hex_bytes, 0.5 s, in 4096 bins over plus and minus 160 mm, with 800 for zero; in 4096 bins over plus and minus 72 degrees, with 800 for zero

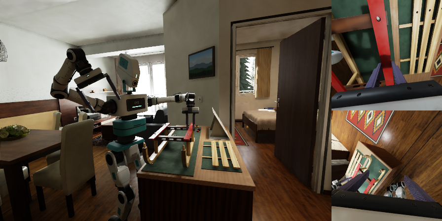R -303 58 758, 40 91 10, -89 42 -19, 128. L 178 312 1158, -7 97 -25, 96 0 -26, 35. Base. Camera 504, -1 14 99, 100 5 0

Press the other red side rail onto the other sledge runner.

80080080080080080000081380084A7F4808803EF5800800800
